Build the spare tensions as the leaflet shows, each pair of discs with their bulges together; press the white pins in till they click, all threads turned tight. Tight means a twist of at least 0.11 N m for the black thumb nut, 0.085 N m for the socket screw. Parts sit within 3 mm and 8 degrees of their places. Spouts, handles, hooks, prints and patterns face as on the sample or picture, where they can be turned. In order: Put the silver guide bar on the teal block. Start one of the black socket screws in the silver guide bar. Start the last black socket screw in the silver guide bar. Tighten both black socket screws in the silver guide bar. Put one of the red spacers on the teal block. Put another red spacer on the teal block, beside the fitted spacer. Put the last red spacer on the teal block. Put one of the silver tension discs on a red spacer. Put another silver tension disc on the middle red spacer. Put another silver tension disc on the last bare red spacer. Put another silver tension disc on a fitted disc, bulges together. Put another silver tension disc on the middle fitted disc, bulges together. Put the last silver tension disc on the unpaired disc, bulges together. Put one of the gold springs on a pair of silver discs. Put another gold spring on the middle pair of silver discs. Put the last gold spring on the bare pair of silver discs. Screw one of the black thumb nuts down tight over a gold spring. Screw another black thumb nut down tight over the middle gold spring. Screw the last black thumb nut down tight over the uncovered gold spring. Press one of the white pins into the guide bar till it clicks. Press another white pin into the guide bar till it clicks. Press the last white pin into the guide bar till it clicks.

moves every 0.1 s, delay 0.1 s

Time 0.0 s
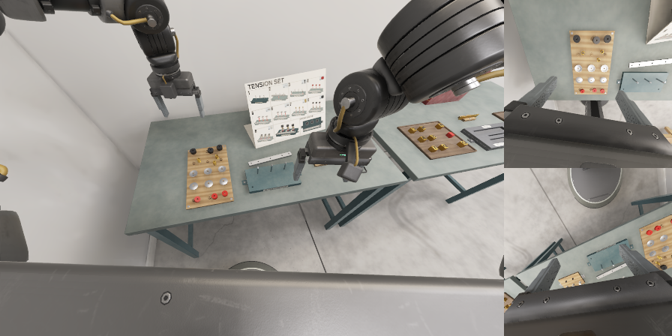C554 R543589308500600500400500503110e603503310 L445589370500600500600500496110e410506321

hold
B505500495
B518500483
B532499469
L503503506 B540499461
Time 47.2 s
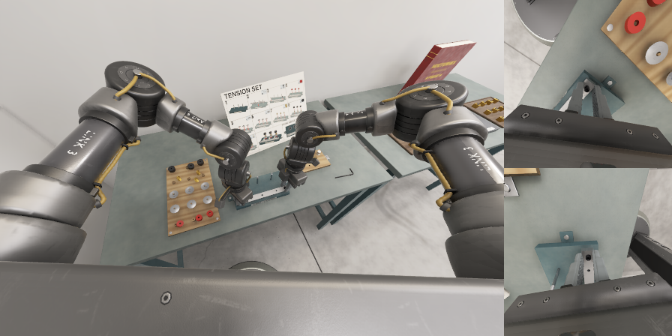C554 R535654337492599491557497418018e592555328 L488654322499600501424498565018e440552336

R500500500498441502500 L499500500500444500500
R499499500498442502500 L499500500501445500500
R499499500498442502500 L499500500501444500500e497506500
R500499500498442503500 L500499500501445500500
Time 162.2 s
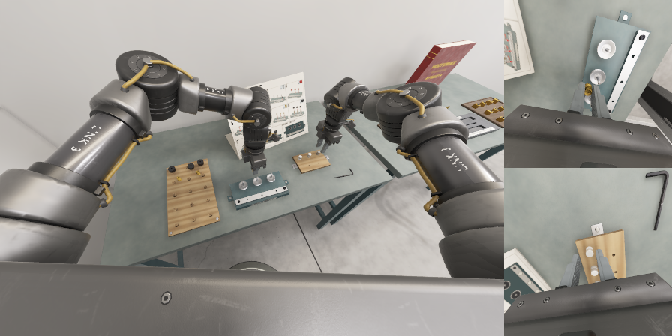C554 R583651388500600500530500405029e586558329 L507640349500600500529500404014e450546335

L543492500
L528499501
L513506501
L502510500
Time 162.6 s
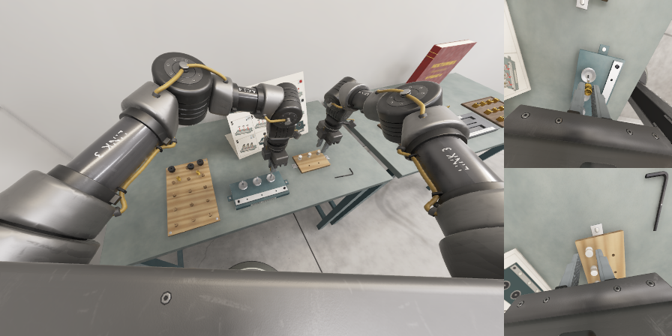C554 R583650388500600500530500405029e585558329 L522638349499600500529500404014e467545331

L499509500
hold
L500502500
hold
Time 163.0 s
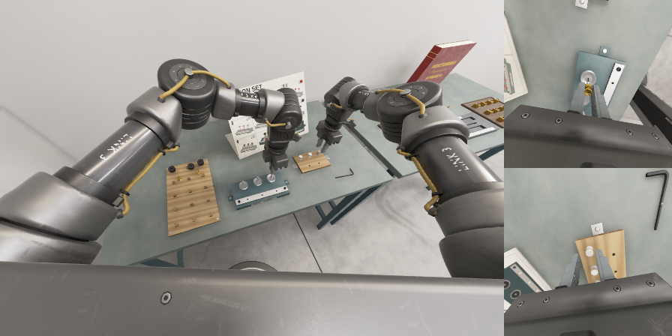C554 R583650388500600500530500405029e586558329 L522641349500600500529500404014e469548330

hold
hold
hold
hold
L500499499
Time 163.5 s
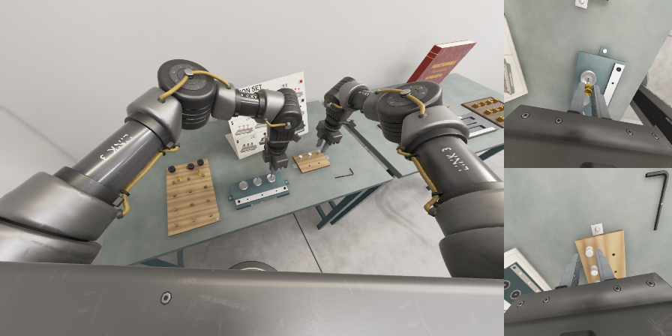C554 R583650388500600500530500405029e586558329 L522641349500600500529500404014e469548330

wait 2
L499500500
hold
L500501500
L500502500
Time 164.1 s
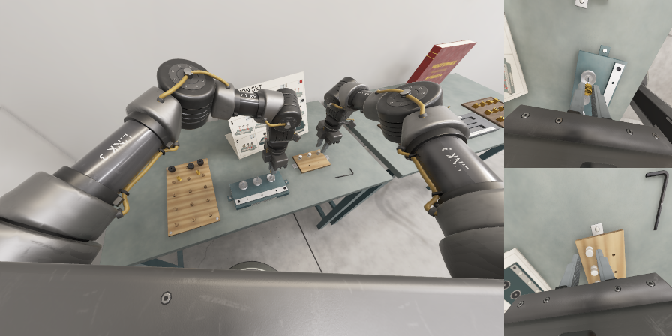C554 R583650388500600500530500405029e586558329 L522641349500600500529500404014e469548330

L500504500
L500506500
L500509499
L500514500
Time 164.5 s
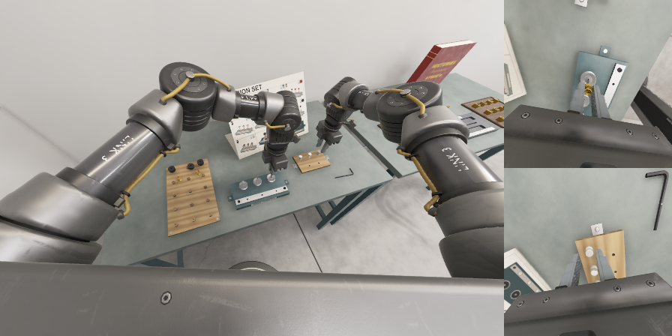C554 R583650388500600500530500405029e586558329 L522643349500600500529500404014e469549330

L500516500
L500516500
L500511500
hold
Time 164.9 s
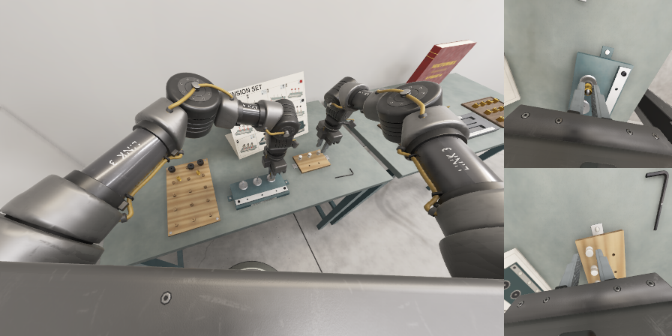C554 R583650388500600500530500405029e586558329 L522649349500600500529500404014e470554330

hold
hold
L499499500500500500514
hold
hold
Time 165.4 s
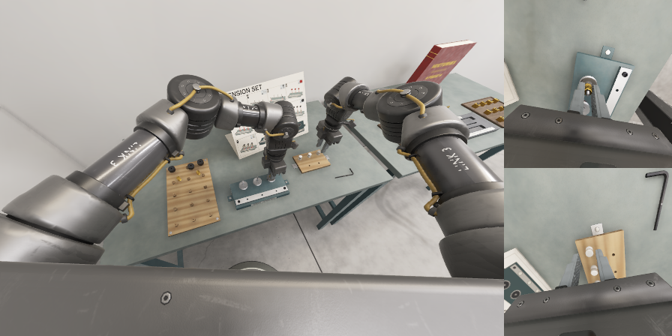C554 R583650388500600500530500405029e586558329 L522650349500600500529500404014e470555330

hold
hold
hold
L499493500
L497481500
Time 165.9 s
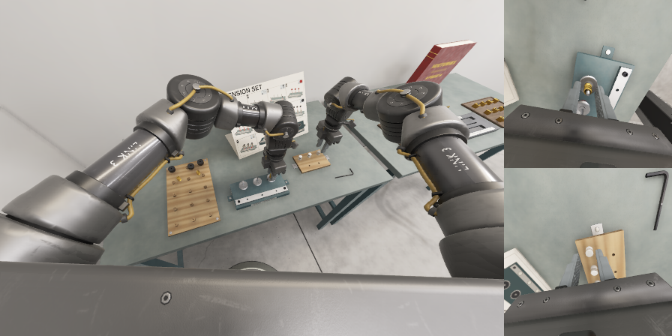C554 R583650388500600500530500405029e586558329 L522650349500600500529500404028e470555330

L486473501500501500500e482478507
L470475503500503500500e466476511
L455483505500505500500e454481512
L448496506500505500500e451491510
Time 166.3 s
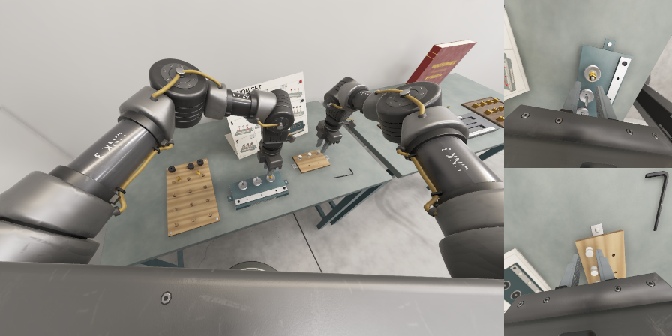C554 R583651388500600500530500405029e585558329 L515641350500600501527501404028e462547333

L446504507499505500500e449497508
L447506507499505500500e450499505
L447506506500505500500e451498502
L446507506500505500500e453498499
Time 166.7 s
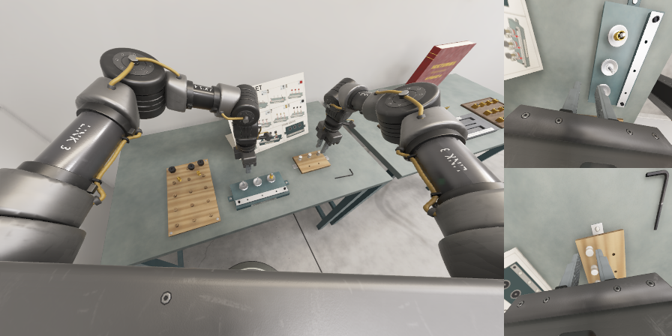C554 R583651388500600500530500405029e586558329 L494641353500600500520500402028e441545336

L446506506500505500500
L446506506500504500500
L447505507500504500500
L447506506500505500500
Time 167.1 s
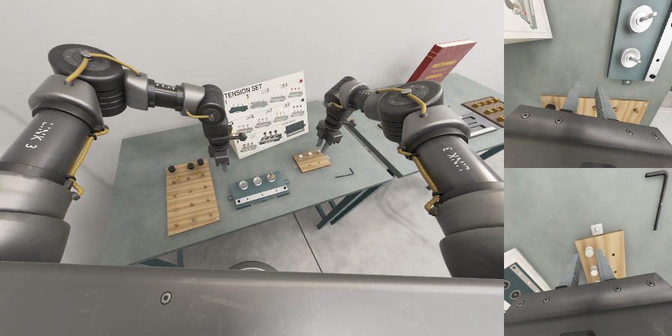C554 R583650388500600500530500405029e586557329 L471643356501600501513501401028e421544335

L447506506500505500500e463497490
L447506506500505501500e466497489
L456509505500504500500
L473517502
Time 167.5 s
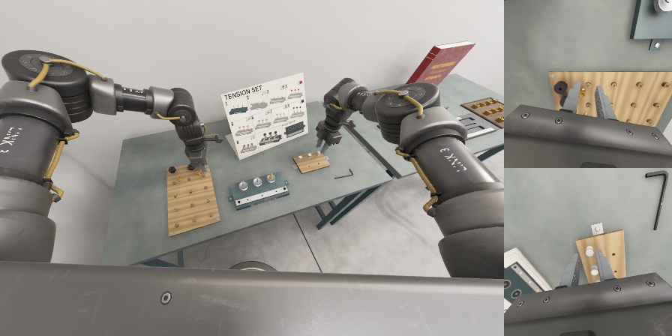C554 R583651388500600500530500405029e586558329 L448647359500600501506500400028e404544331

L488516502500501500500
hold
hold
hold
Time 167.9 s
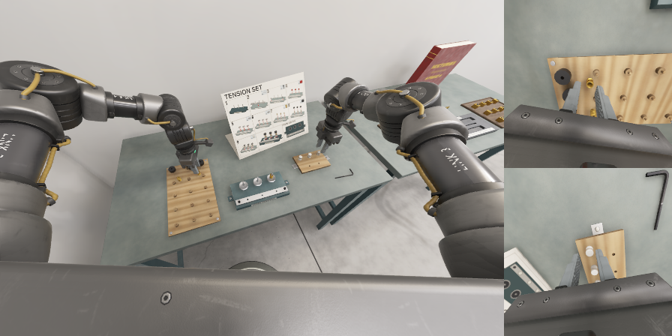C554 R583651388500600500530500405029e586558329 L441652359501600500504500400028e400548329

hold
hold
hold
L501500500
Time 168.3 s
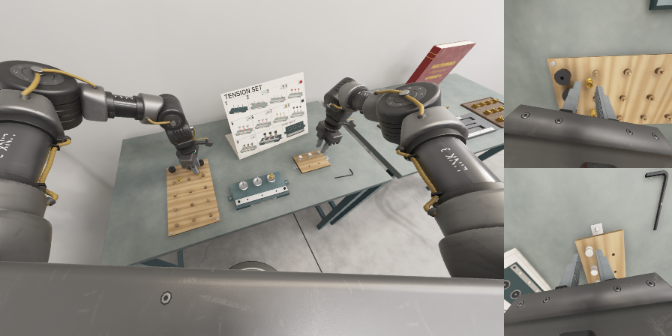C554 R583651388500600500530500405029e586558329 L441652359501600500504500400028e400548329

L501500500
hold
hold
L500507498500500501500
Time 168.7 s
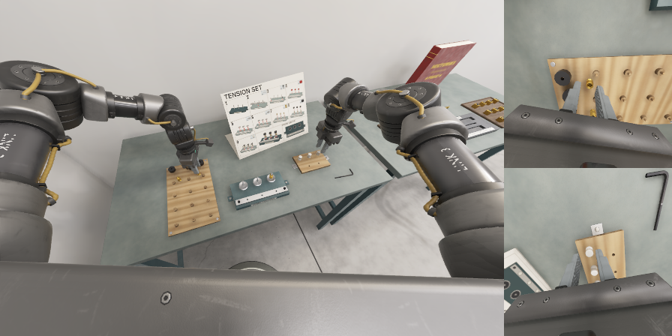C554 R583651388500600500530500405029e586558329 L441652359501600500504500400028e400548329

L500514496
L500516497
L500513499
L500507500
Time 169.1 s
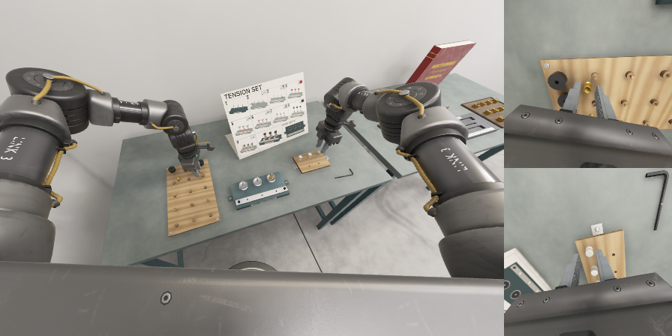C554 R583651388500600500530500405029e586558329 L441657358500600500504500400028e401551329

hold
hold
L500500500500500500472
L500500500
hold
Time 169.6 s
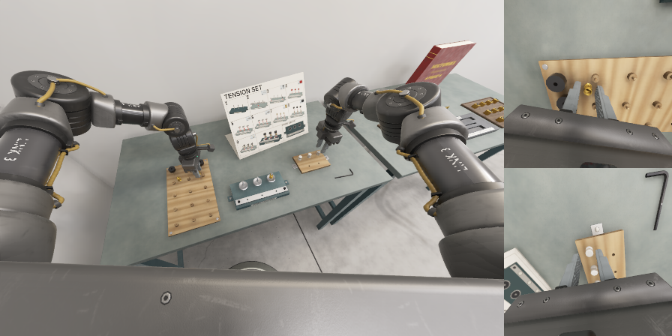C554 R583651388500600500530500405029e586558329 L441658359500600500504500400021e401552330

hold
L501497499
L503486499
L508475499500499500500
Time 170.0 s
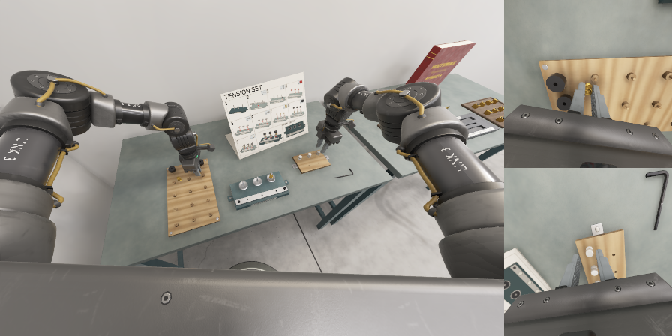C554 R583651388500600500530500405029e586558329 L442657358500600500504500400013e401552330

L523471496500497500500e513481504
L538475491499495500500e525484508
L548482490499494500500e532490510
L553487490500494500500
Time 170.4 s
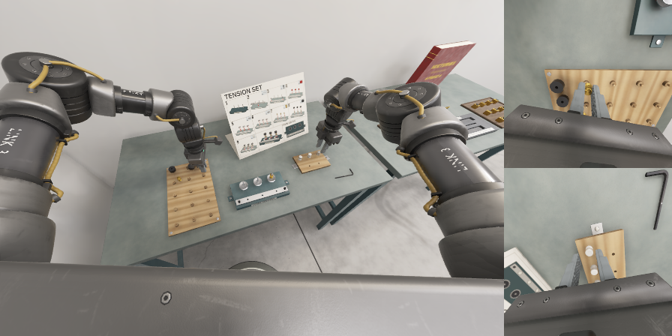C554 R583651388500600500530500405029e586558329 L453646356500600500509500400013e406545331

L553491489500494500500
L553492489500494500500
L553491489500495500500
L553491489500495499500e544497504
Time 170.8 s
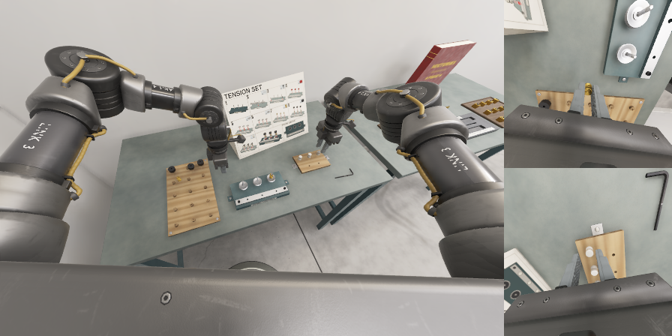C554 R583651388500600500530500405029e586558329 L475642352500600500518500402013e422544335

L553491489500494499500
L553491489500494500500
L549492489500495500500
L543494491500495500500
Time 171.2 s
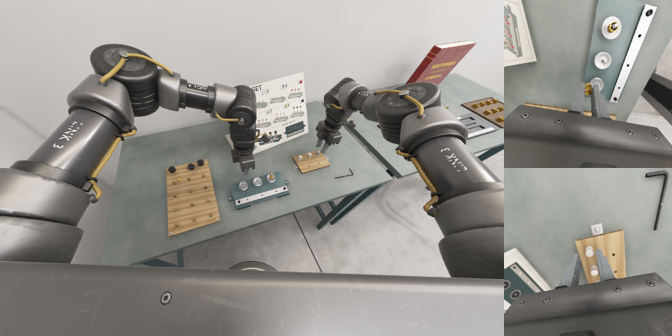C554 R583651388500600500530500405029e586558329 L497639347500600500526500403013e441544336

L527501494
L512507497
L503510499
L500509501
